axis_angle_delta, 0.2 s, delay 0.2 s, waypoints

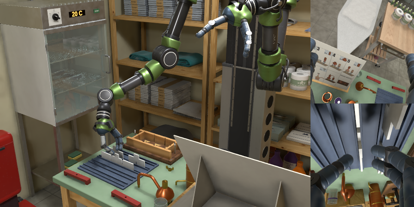R 545 -281 863, -11 41 -91, -99 -12 6, 26, tips 0 -22 145, 12 21 146, -12 21 147. L 549 252 1410, 80 10 -59, 31 -91 27, 126, tips 0 75 145, 12 -74 147, -12 -74 147. Base. Camera 1467 817 1626, -69 -63 -36, -67 74 -2

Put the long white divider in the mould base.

right position: 0.0 0.0 -0.3; rotation: 0.51 0.41 -0.76 0.9; gripper: 2.6; index: 0.0 0.0 0.0; middle: 0.0 0.0 0.0
left position: -0.1 0.0 0.1; rotation: -0.37 0.82 -0.43 0.9; index: 0.0 0.0 0.0; middle: 0.0 0.0 0.0
base: -0.1 0.0 0.0
